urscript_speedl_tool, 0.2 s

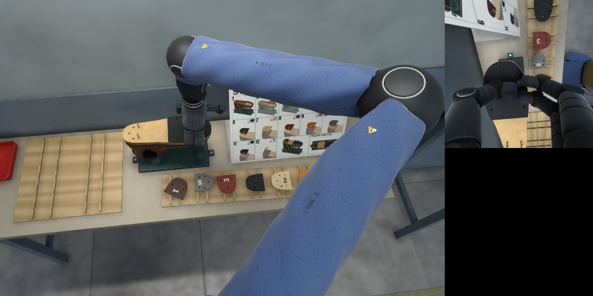R -62 904 515, 0 100 0, -6 0 -100, 2, tips 0 -14 159, 15 13 161, -15 7 159. Base. Camera 1898, 2 89 46, 100 -2 0

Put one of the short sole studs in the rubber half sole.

speedl(in_tool([-0.001, 0.003, 0.029, 0.00, 0.00, 0.00]), a=5)
rq_move(255)
set_thumb([0.000, 0.000, 0.000])
set_index([0.000, 0.000, 0.000])
set_middle([0.000, 0.000, 0.000])
set_base([0.000, 0.000, 0.00])
